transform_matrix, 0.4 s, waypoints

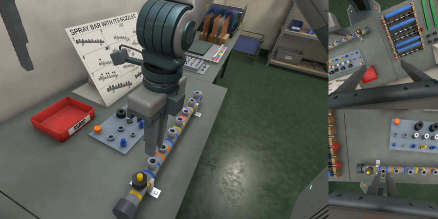R 417 13 135, 0 0 -100, 12 -99 0, 20. L 594 222 319, 0 0 -100, 0 100 0, 128. Base. Camera 243 244 470, 45 -65 -61, -77 -63 10
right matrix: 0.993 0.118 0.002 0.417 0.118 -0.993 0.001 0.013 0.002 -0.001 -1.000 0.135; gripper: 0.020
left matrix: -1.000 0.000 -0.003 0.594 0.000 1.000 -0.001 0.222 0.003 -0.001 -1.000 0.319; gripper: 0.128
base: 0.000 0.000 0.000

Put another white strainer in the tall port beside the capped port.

right matrix: 0.993 0.117 0.002 0.418 0.117 -0.993 0.002 0.013 0.002 -0.002 -1.000 0.122; gripper: 0.000
left matrix: -1.000 0.000 -0.003 0.594 0.000 1.000 0.001 0.222 0.003 0.001 -1.000 0.319
base: 0.000 0.000 0.001
